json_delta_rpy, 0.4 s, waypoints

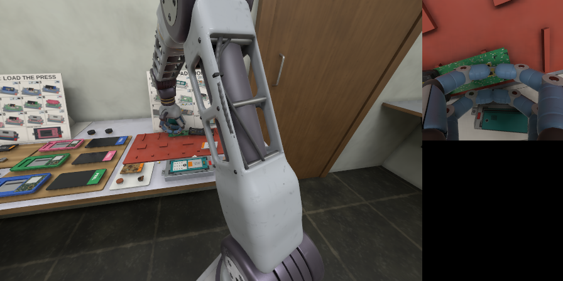R 885 -126 18, 7 -7 -99, 74 67 0, 6, tips 18 -11 132, 18 11 131, -18 6 129, -18 -6 129. Base. Head -41 34. Camera 313 132 368, 63 -54 -56, -66 -76 0

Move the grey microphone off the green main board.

{"arm": {"position": {"x": 0.0, "y": 0.0, "z": 10.8}, "grip": 0.00, "thumb": {"thumb_x": 0.0, "thumb_y": 6.2, "thumb_z": -3.9}, "index": {"index_x": 0.0, "index_y": -10.8, "index_z": -6.0}, "middle": {"middle_x": 0.0, "middle_y": -6.1, "middle_z": -3.5}, "ring": {"ring_x": 0.0, "ring_y": 6.1, "ring_z": -3.5}}, "base": {"forward": 0.0, "left": -0.1, "turn_left": 0.0}}
